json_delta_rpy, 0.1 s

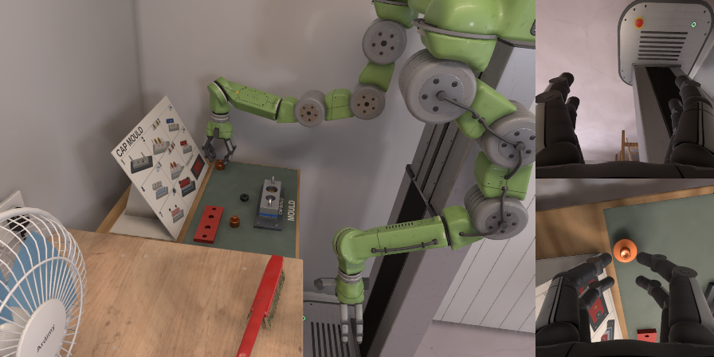R 538 -317 856, 0 0 -100, -99 13 0, 31, tips 18 -24 147, 18 23 146, -18 23 147, -18 -23 146. L 98 189 695, -17 0 -99, 0 -100 0, 126, tips 18 74 147, 18 -74 147, -18 -74 147, -18 74 147. Base. Camera 368 857 1520, -1 -85 -53, -99 -5 10

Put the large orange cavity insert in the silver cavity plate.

{"right": {"position": {"x": -0.6, "y": -0.3, "z": -6.3}, "grip": 0.10, "thumb": {"thumb_x": 0.0, "thumb_y": 6.0, "thumb_z": 0.0}, "index": {"index_x": 0.0, "index_y": -5.0, "index_z": 0.0}, "middle": {"middle_x": 0.0, "middle_y": -5.0, "middle_z": 0.0}, "ring": {"ring_x": 0.0, "ring_y": 6.0, "ring_z": 0.0}}}
